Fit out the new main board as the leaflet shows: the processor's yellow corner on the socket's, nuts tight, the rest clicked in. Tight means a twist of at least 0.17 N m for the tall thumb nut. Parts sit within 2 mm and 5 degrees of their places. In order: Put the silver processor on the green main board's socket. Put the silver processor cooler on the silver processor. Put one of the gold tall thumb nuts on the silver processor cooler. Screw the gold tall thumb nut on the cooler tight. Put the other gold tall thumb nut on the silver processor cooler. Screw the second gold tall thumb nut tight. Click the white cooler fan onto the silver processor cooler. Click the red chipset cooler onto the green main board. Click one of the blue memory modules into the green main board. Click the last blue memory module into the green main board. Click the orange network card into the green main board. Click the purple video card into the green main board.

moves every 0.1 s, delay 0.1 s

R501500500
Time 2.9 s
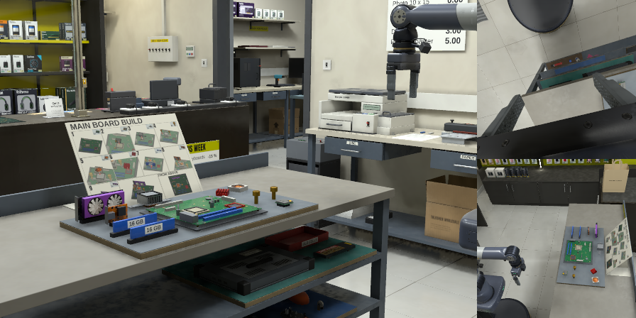C509 R623527697500600501429501430110e685464640

B501502500
B504507500
B507514500
B511522500
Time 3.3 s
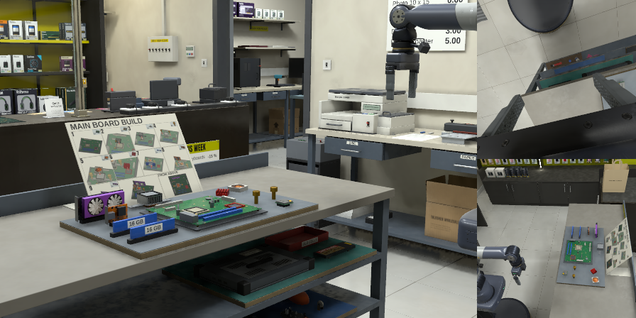C509 R620527696500600501429500430110e681464639

B515529500
B519534500
B522540500
B523545500
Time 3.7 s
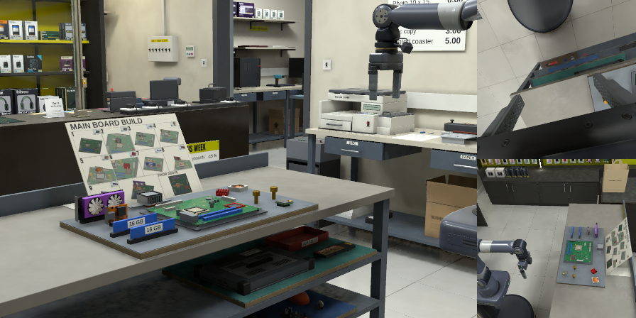C509 R606527692500600501429501430110e670464636

B526550500
B528553501
B530557501
B531560500
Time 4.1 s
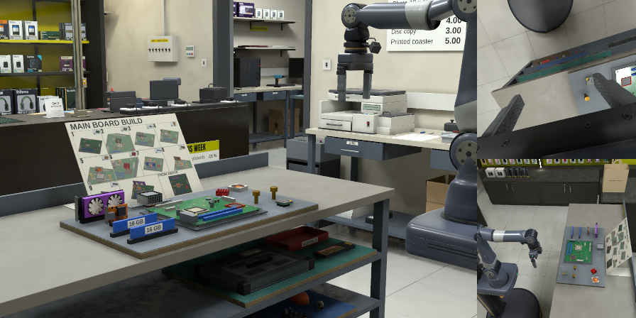C509 R582527684500600501429501430110e647464629

B533562500
B533562500
B532561500
B532560500
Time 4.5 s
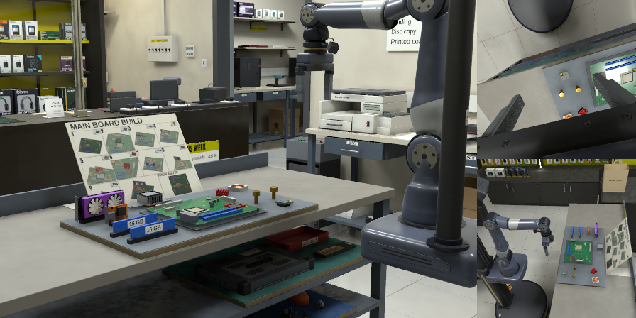C509 R552527675500600501429501430110e618464620

R501499500 B532559500
B530557500
B528555500
B526550500
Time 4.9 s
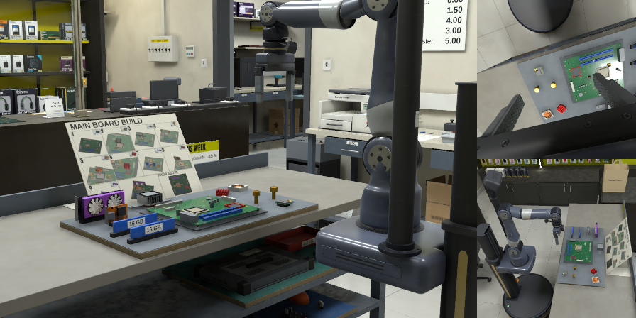C509 R524527667500600501429501430110e589464612

B524545500
B521540501
B518534501
B514527500
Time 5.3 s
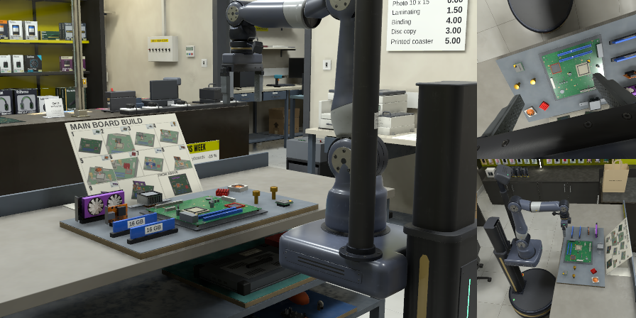C509 R503527661500600501429501430110e567464605

B511521500
B508514500
B504507500
hold
